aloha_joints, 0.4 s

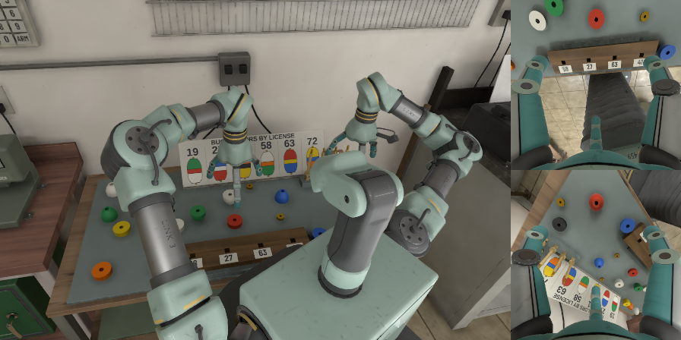R joints 114 82 -84 115 -138 153 72, 331 -454 292, 0 0 -100, 17 99 0, 142, tips 0 -81 147, 70 41 147, -70 41 147. L joints 123 -1 -105 82 -84 97 -43, 444 -87 300, 0 0 -100, 0 -100 0, 142, tips 0 81 147, 71 -41 147, -71 -41 147. Torso joints 288. Base. Camera -112 277 890, 61 -48 -63, -59 -80 3
[2.149, -0.023, -1.838, 1.436, -1.469, 1.693, -0.758, 1.00, 0.000, 0.081, 0.147, 0.071, -0.041, 0.147, -0.071, -0.041, 0.147, 1.989, 1.439, -1.474, 2.009, -2.416, 2.674, 1.250, 1.00, 0.000, -0.081, 0.147, 0.070, 0.041, 0.147, -0.070, 0.041, 0.147, 0.288, 0.000, 0.000, 0.000]

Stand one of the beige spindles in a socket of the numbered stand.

[2.086, 0.151, -1.908, 1.567, -1.531, 1.614, -0.783, 0.80, 0.000, 0.065, 0.147, 0.054, -0.031, 0.147, -0.054, -0.031, 0.147, 1.965, 1.434, -1.492, 1.930, -2.435, 2.630, 1.199, 0.80, 0.000, -0.065, 0.146, 0.054, 0.031, 0.146, -0.054, 0.031, 0.146, 0.288, 0.000, 0.000, 0.000]
